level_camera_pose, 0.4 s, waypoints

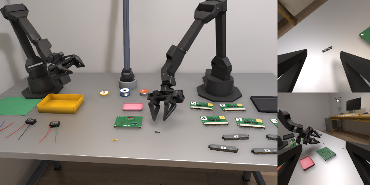R -283 334 909, 80 7 -60, -60 10 -79, 66. L 59 482 727, -23 67 -70, -70 39 60, 50. Camera 526, -2 45 89, 100 5 0
R429583477580507440440510421066 L515620432477567430430539560050

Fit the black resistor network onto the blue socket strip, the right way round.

L515621432476569431407504536050
